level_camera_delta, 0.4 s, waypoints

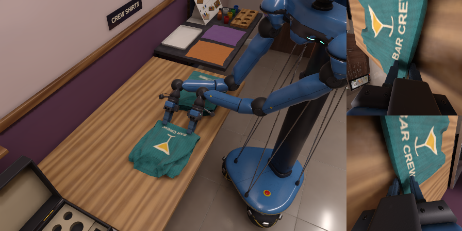R -78 1107 1068, -32 74 -59, -35 -67 -65, 30. L 60 1109 992, -32 74 -59, 36 67 65, 30. Base. Camera 1144, -2 70 71, 100 3 0

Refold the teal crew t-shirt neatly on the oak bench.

R502498505500500500500 L502498505 B500500500
